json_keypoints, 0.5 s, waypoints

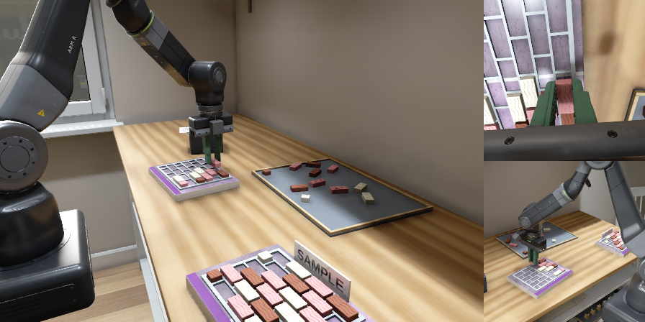R 514 182 57, 0 0 -100, 100 8 0, 17. Base. Camera 191 -702 370, 40 86 -32, 90 -43 -2
{"arm": {"points": [513.6, 182.2, 177.3, 495.4, 180.8, 57.2, 532.6, 183.6, 57.4]}, "base": [0.0, 0.0, 0.000]}

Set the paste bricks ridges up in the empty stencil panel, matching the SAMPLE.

{"arm": {"points": [513.9, 182.3, 166.1, 504.3, 181.5, 46.1, 524.5, 183.1, 46.1]}, "base": [0.0, 0.1, 0.000]}
